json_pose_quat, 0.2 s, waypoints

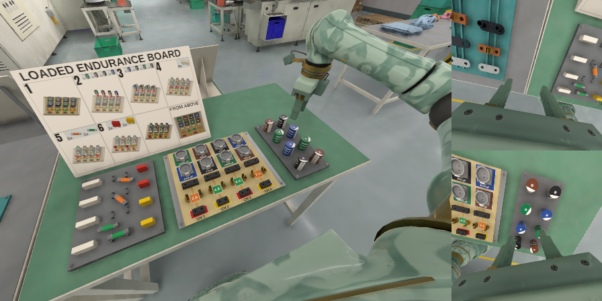R 463 -418 168, 0 0 -100, 47 -88 0, 49. L 415 435 164, 0 0 -100, 1 -100 0, 58. Base. Head -23 50. Camera 144 -30 494, 60 -25 -76, -39 -92 0
{"right": {"position": [0.463, -0.418, 0.168], "rotation": [0.001, -0.971, -0.241, 0.000], "gripper": 0.049}, "left": {"position": [0.415, 0.435, 0.164], "rotation": [0.001, -1.000, -0.004, 0.002], "gripper": 0.058}, "base": [0.000, 0.000, 0.000], "head": [-0.398, 0.865]}

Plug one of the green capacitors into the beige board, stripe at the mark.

{"right": {"position": [0.482, -0.411, 0.156], "rotation": [-0.003, -0.949, -0.317, -0.001]}, "head": [-0.397, 0.865]}
